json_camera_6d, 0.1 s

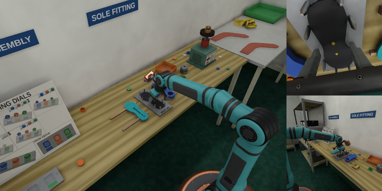R 70 20 1360, -23 52 82, -73 46 -49, 61. Camera 976, -1 -74 -68
{"arm": {"position": [0.070, 0.020, 1.360], "rotation": [0.639, 0.718, -0.274, -0.734, 0.465, -0.495], "gripper": 0.061}}

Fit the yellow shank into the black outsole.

{"arm": {"position": [0.073, -0.002, 1.339], "rotation": [0.669, 0.619, -0.411, -0.734, 0.467, -0.493], "gripper": 0.061}}
